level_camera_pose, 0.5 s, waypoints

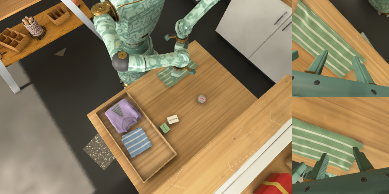R 173 930 487, 2 100 8, -32 9 -94, 59. L 204 939 628, 3 98 -20, 38 18 91, 59. Base. Camera 1011, -1 94 34, 100 1 0
R543733372502600508468509406059 L551735407503598480538518591059 B500500500

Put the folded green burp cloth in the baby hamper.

R555739378490599513431503428064 L545740399511598486570503572064
